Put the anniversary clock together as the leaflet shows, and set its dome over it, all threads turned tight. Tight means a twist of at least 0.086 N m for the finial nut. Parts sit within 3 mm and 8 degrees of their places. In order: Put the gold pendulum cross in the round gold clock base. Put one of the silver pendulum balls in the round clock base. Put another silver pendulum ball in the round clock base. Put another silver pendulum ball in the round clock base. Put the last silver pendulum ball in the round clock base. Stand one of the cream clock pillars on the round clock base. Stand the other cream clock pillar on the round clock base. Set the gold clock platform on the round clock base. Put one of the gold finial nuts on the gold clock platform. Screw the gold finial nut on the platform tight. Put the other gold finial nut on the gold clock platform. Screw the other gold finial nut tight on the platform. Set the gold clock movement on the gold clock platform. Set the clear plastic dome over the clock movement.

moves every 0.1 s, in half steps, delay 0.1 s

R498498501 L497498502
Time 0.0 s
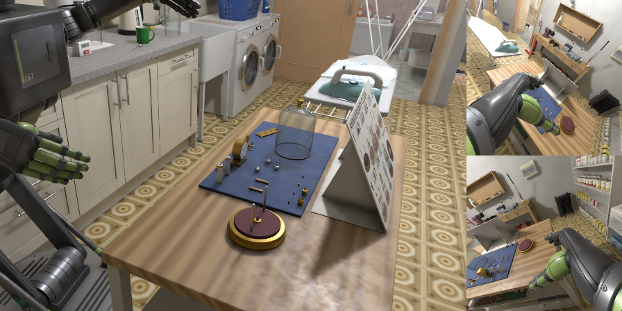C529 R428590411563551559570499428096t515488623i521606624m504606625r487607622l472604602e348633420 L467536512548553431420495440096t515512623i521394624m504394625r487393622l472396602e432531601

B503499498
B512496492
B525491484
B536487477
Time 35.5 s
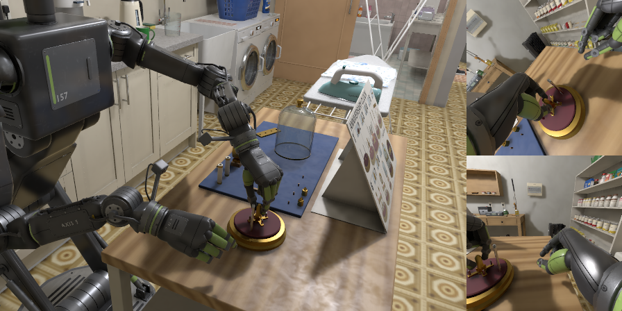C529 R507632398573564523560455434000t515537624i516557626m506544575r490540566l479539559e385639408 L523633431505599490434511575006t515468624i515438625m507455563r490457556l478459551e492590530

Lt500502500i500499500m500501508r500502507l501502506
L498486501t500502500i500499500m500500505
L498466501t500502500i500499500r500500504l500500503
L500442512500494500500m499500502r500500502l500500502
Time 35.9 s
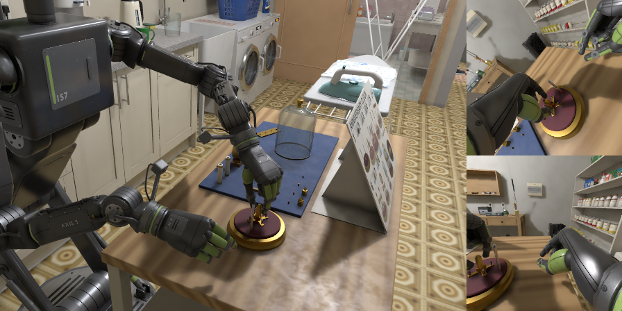C529 R507632398573564523560455434000t515537624i516557626m506544575r490540566l479539559e385639408 L523631431505599490434511575011t515471624i515435626m507457570r490459563l479461557e492590530

L505422527499486503500m499500502r500500502l500500502e512460516
L509424550498478504500
L516444574498470504500m500500502
L520468586499464505500m500500502r500501501
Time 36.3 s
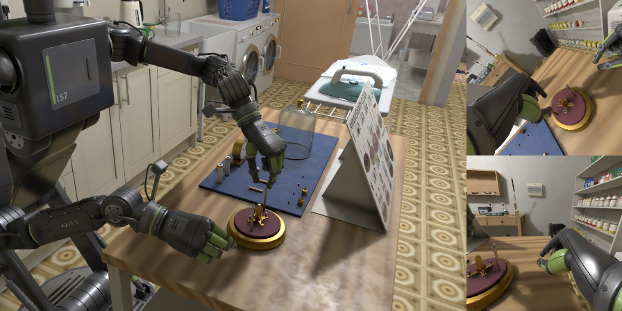C529 R507632398573564523560455434000t515537624i516557626m506544575r490540566l479539559e385639408 L525617438505599489425511566012t515473624i515434626m506457571r490459565l478461559e494583534

L520484586499462505500m500500502
L519494579499464505500m500500502
L517500576497464506500e493496546
L516502574497464506500
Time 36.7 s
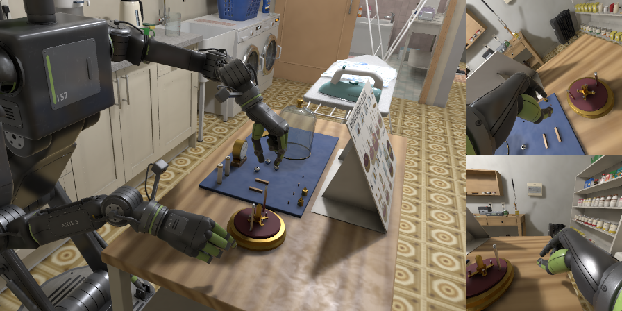C529 R507632398573564523560455434000t515537624i516557626m506544575r490540566l479539559e385639408 L530614456504599489410508542012t515473624i515434626m506457574r490460566l478461559e493582546

L516506574499464505500
L518510573499464505500
L517512571499464505500
L518514573498462504500
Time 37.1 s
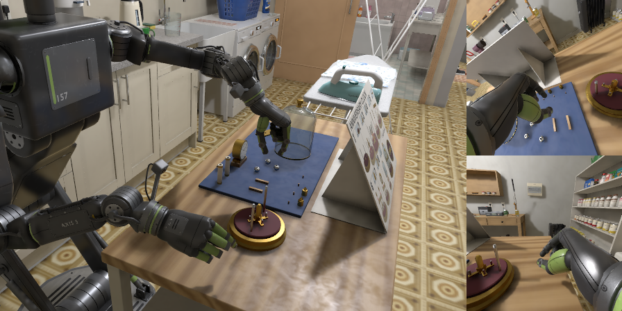C529 R507632398573564523560455434000t515537624i516557626m506544575r490540566l479539559e385639408 L534616473503599488401505515012t515473624i515434626m506457574r490460566l478461559e491582555

L517520576498464504500
L518528578499464505500e483504538
L519538579499464505500e484500535
L518550573498468504500
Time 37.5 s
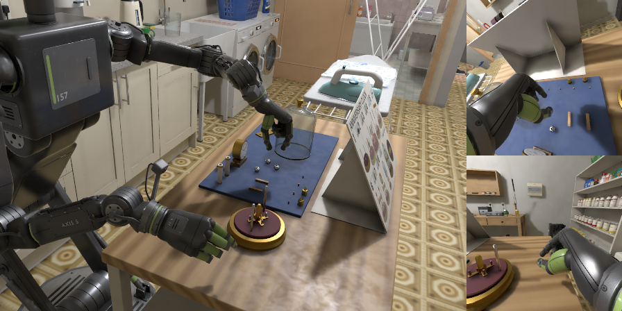C529 R507632398573564523560455434000t515537624i516557626m506544575r490540566l479539559e385639408 L539622489503599487401501487012t515473624i515434626m506457574r490460566l478461559e487583564

L513568562498472504500
L508568542499480503500
L502556520
L499536505
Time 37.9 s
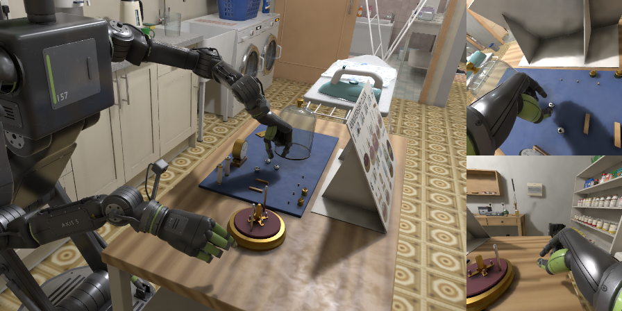C529 R507632398573565523560455434000t515537624i516557626m506544575r490540566l479539559e385639408 L542636501502599486405498470012t515473624i515434626m506457574r490460566l478461559e483586570

L497514499
hold
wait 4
L498496497
hold
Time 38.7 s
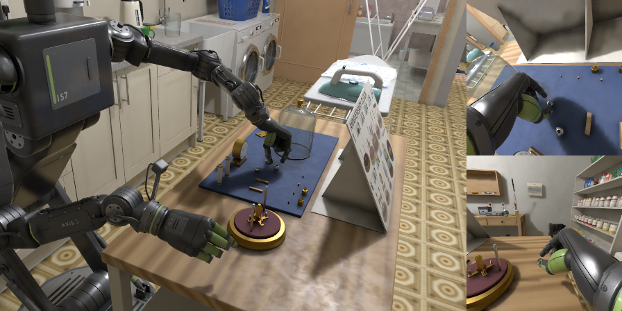C529 R507632398573565523560455434000t515537624i516557626m506544575r490540566l479539559e385639408 L542639502502599486405498470012t515473624i515434626m506457574r490460566l478461559e483588570

hold
hold
L498498501
L498504501
L498508501
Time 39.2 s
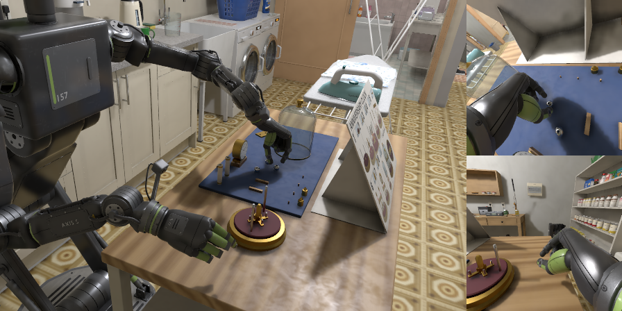C529 R507632398573565523560455434000t515537624i516557626m506544575r490540566l479539559e385639408 L542639501503599486405498470012t515473624i515434626m506457574r490460566l478461559e483588570

L498508501
L498506501
L498508501499500498500
L497508499
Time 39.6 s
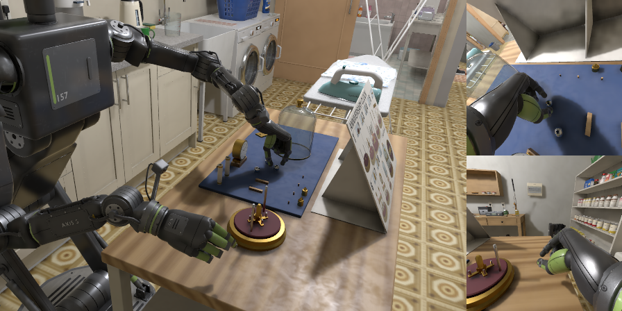C529 R507632398573565523560455434000t515537624i516557626m506544575r490540566l479539559e385639408 L542642502503599486405498470012t515473624i515434626m506457574r490460566l478461559e482589570

L498508501
L499508498
L497508499
L497508499
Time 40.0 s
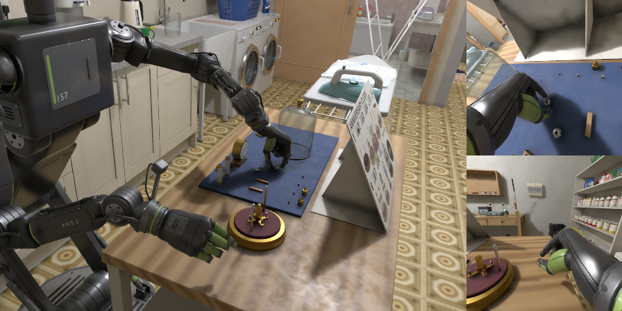C529 R507632398573565523560455434000t515537624i516557626m506544575r490540566l479539559e385639408 L542644502503599486405499470012t515473624i515434626m506457574r490460566l478461559e482590570

L497508499
L497498499
hold
hold
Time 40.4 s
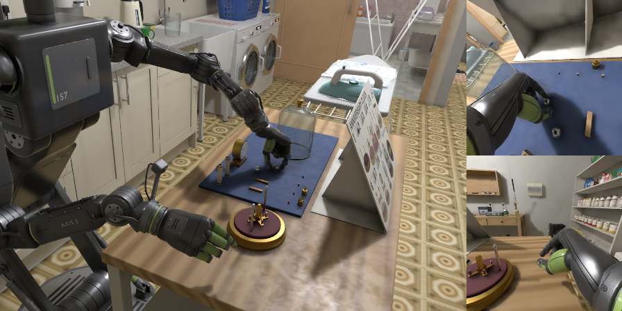C529 R507632398573565523560455434000t515537624i516557626m506544575r490540566l479539559e385639408 L542645502503599486405499470012t515473624i515434626m506457574r490460566l478461559e482591570

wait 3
Lt500497500i500503500
Lt500495500i500505500
Li500506500
Lt500495500i501507500
Lt500496500i501507500
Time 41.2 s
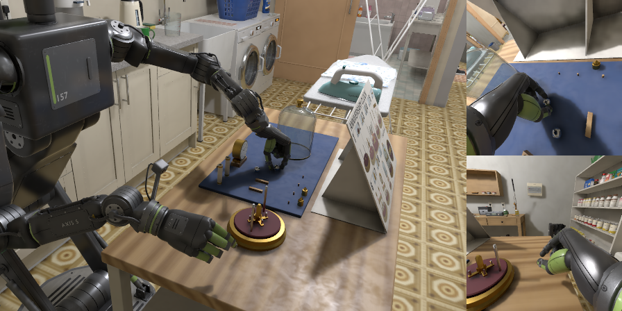C529 R507632398573565523560455434000t515537624i516557626m506544575r490540566l479539559e385639408 L542645502503599486405499470008t515469624i515436626m506457574r490460566l478461559e482591570

Lt500495500i501508499
Lt501497499i501507498
Lt501493497i501510496m500500498r500499498l501500499
Lt502488496i502513495m500500497r500500497l501500497
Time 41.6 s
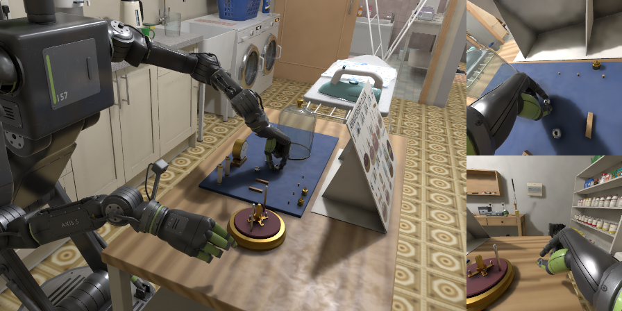C529 R507632398573565523560455434000t515537624i516557626m506544575r490540566l479539559e385639408 L542645502503599486405499470005t515468625i515439627m506457574r490460566l478461559e482591570

hold
Lm500500497r500500497
Lm500500497r500500497l501500498
Lm500500497l501499498
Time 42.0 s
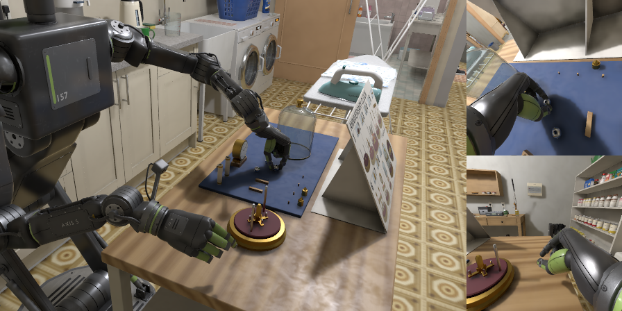C529 R507632398573565523560455434000t515537624i516557626m506544575r490540566l479539559e385639408 L542645502503599486405499470004t515467624i516441625m506457571r490460563l479461556e482591570

L497496499m500500497r500500497l500499498
L497482499
L499462498i502511497m500500497r500499497l500500498
L497438488502506499500
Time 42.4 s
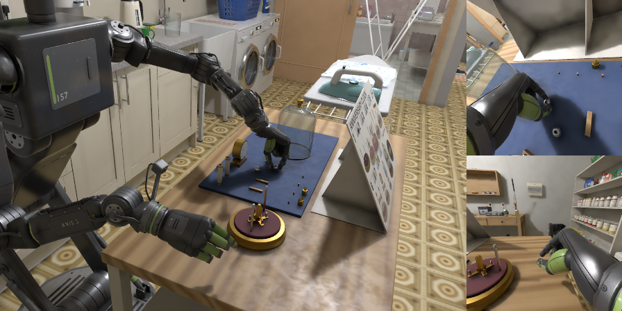C529 R507632398573565523560455434000t515537624i516557626m506544575r490540566l479539559e385639408 L542644502503599486405498470004t515468624i516441625m506456568r490460560l479460554e482590570

L493422472500512500500t502487496m500500497r500499498l500499498
L487420450500520500500
L485428432500526500500m500499497r500499499
L484440419500532500500e526484457
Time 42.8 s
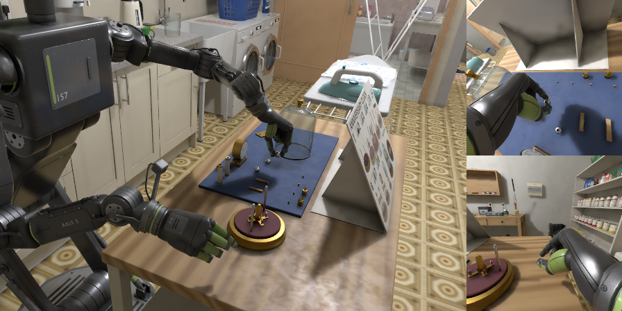C529 R507632398573565522560455434000t515537624i516557626m506544575r490540566l479539559e385639408 L541629496502599486402499478004t515467624i516440626m506456565r490459557l478459552e485586568

L483450412500534500500e525484452
L481458409500534500500t503491497i501509497r499499499l500499499e523488449
L481464409499534498500t502494498i500505498e521490446
L479470410499536498500m500500502r500499501l500500501
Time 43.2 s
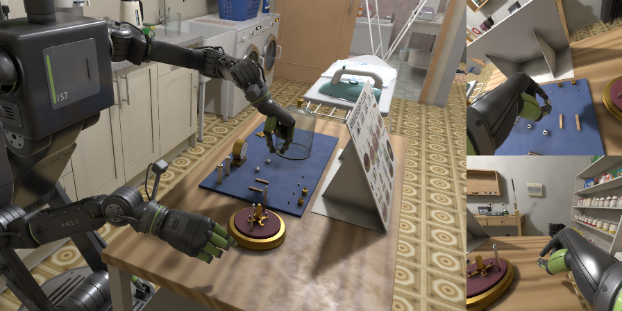C529 R507632398573565522560455434000t515537624i516557626m506544575r490540566l479539559e385639408 L538618477498599486400499503004t515467624i516440626m506455563r490458557l478458552e490583557

L481474409500536500500m500500503r500500502l501501502
L482478406500534500500t501494499
L480484403499534498500r500501502l501501501
L480494403499532498500
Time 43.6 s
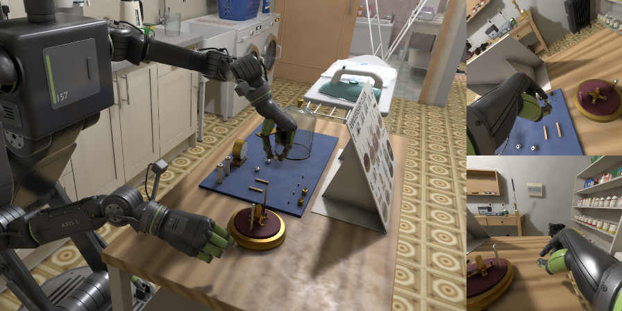C529 R507632398573565522560455434000t515537624i516557626m506544575r490540566l479539559e385639408 L534613457495599487405499530005t515467624i515440626m507455565r490458558l478459553e494581544

L480506403499528498500m500501501l500501501e505496425
L482530418499522498500t501492498i501507498
L487552438500516500500t501491498i501508498m500500499r500499499l500500499
L491558466498508501500t501490497i501510497r500499498
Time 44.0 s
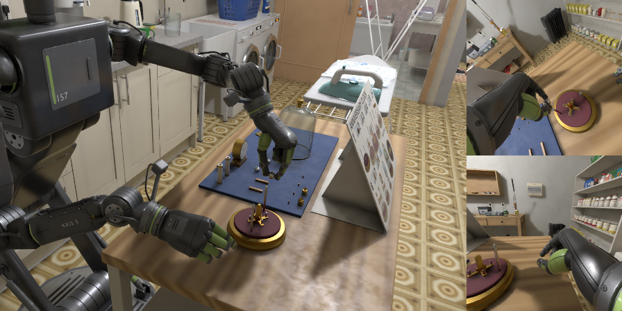C529 R507632398573564523560455434000t515537624i516557626m506544575r490540566l479539559e385639408 L530615437493599488413500549005t515467624i515440626m507456566r490459559l478460554e494581528

L496548489t502489497i502511497m500499498
L498528501499500498500m500499498r500499498l500499498
Lt501493498i501507498
L498498501t501495498i500506498m500500501r499500500l501500500
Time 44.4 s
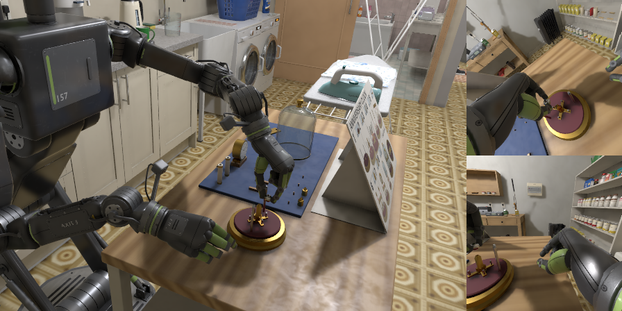C529 R507632398573564523560455434000t515537624i516557626m506544575r490540566l479539559e385639408 L529626432492599488415499553004t515467624i516440626m507455564r490458557l478459552e493587525

L498498501m500501502r500501501
Lr500501502l501501502
Li501505499m500501502
L499498503
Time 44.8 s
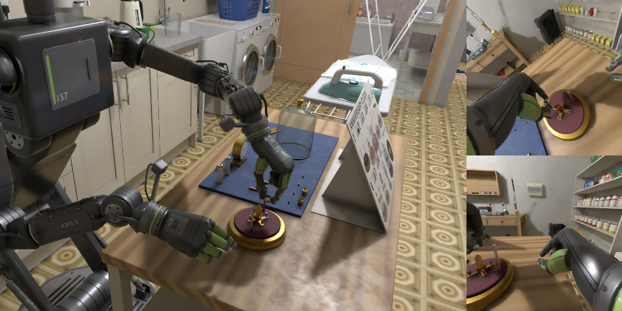C529 R507632398573564523560455434000t515537624i516557626m506544575r490540566l479539559e385639408 L529626432492599488415500553005t515468624i515440626m507456565r490458558l479459552e493587525

L499498505
hold
hold
hold
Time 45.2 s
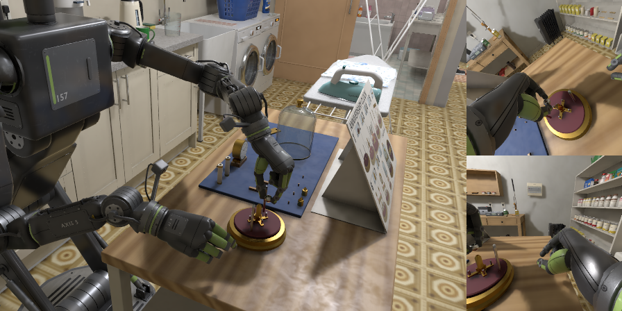C529 R507632398573564523560455434000t515537624i516557626m506544575r490540566l479539559e385639408 L529626432492599488415500553004t515467624i516439626m507456566r490458559l479460553e493587526

L498512501498496501500
L498526501498492501500
L498534501
L498528501500498500500
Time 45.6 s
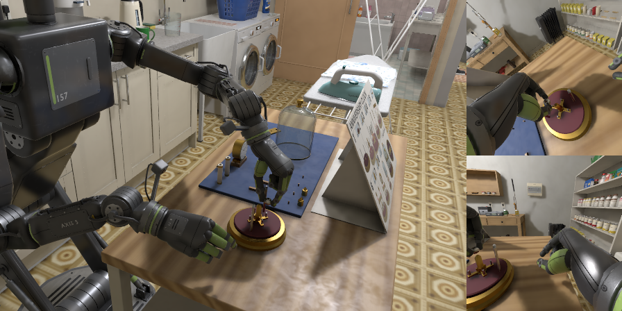C529 R507632398573564523560455434000t515537624i516557626m506544575r490540566l479539559e385639408 L529629432492599487413499550004t515467624i516439626m507456566r490458559l479460553e492589525

L498516501
hold
L499498503
hold
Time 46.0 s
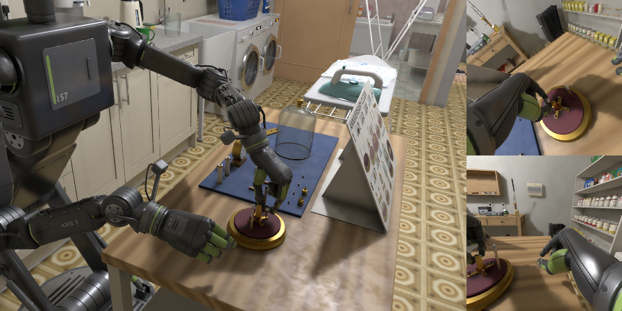C529 R507632398573564523560455434000t515537624i516557626m506544575r490540566l479539559e385639408 L529634432492599487413499549004t515467624i516439626m507456566r490458559l479460553e492591525

hold
L498502501500498500500
L499506503
L498508501
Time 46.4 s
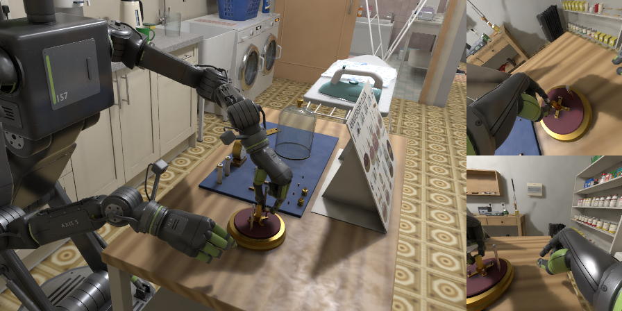C529 R507632398573564523560455434000t515537624i516557626m506544575r490540566l479539559e385639408 L529634432492599487413499549004t515467624i516439626m507456566r490458559l479460553e491591525

L498508501
L498510501
L499508503
L498504501
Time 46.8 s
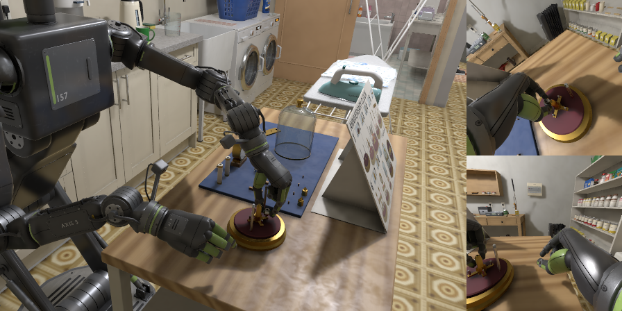C529 R507632398573564523560455434000t515537624i516557626m506544575r490540566l479539559e385639408 L529636432492599487413499549004t515467624i516439626m507456566r490458559l479460553e491592525

hold
hold
hold
Lt500497499i500503499
L499496503t501500500i500501500
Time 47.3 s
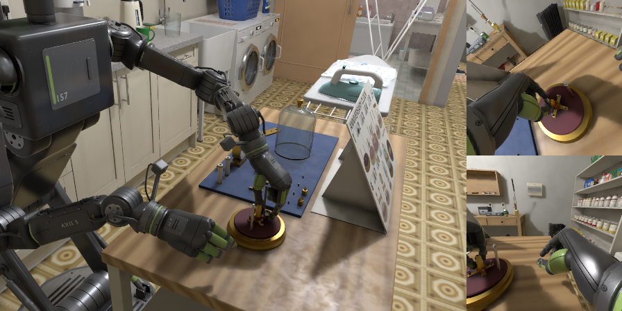C529 R507632398573564523560455434000t515537624i516557626m506544575r490540566l479539559e385639408 L529637432492599487413499549004t516467624i516439626m507456566r490458559l479460553e491592525

Lt500502500i500498500
L498496501
hold
Lt500499500i500498500m500500502r500500502l500500502
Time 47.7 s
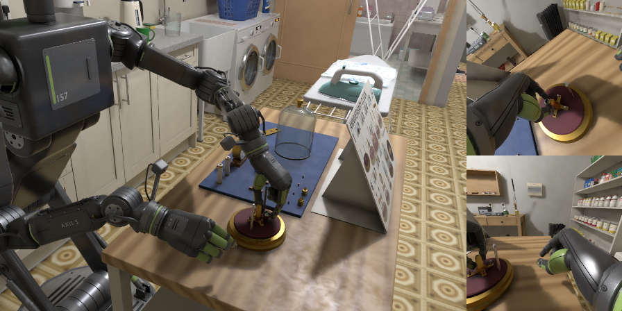C529 R507632398573564523560455434000t515537624i516557626m506544575r490540566l479539559e385639408 L529637433492599487413499549007t516469624i516438626m507456567r490458559l479460553e491592525

L498494501t499503500i499495499m500500504l500502503
L497474502m500500505e506482499
L498450504i499497499m500500505r500500502l501501503
L494428513502508496500i500499500
